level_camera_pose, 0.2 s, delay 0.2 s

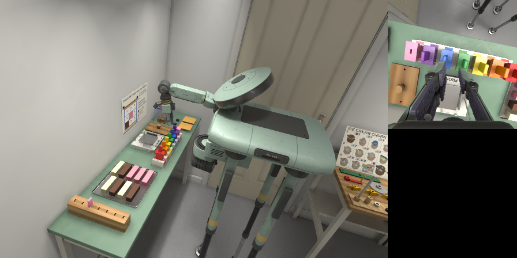R -48 748 1231, 21 98 -1, -7 1 -100, 22. Base. Camera 947, 8 53 85, 99 -14 0
R488687558521598499493501400022 B500500500

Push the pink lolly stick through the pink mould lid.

R477688536521598503514500401022
